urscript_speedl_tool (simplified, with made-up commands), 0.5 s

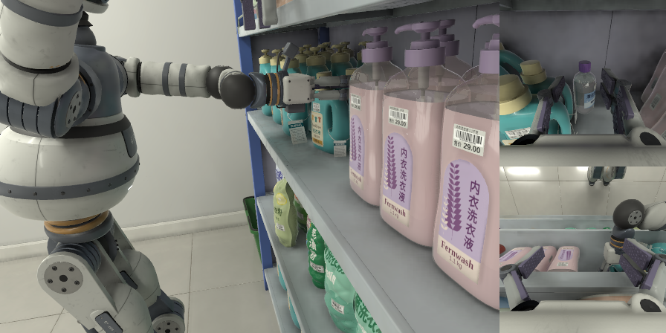R 23 -18 621, 0 100 0, -12 0 99, 120. L 195 104 760, 99 7 15, 15 0 -99, 62. Camera 1111, -3 32 95, 99 10 0

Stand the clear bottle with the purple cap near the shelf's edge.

right: speedl(in_tool([0.000, 0.000, 0.000, 0.00, 0.00, 0.00]), a=5)
right: rq_move(0)
left: speedl(in_tool([0.013, 0.006, 0.063, 0.00, 0.00, 0.00]), a=5)
left: rq_move(124)
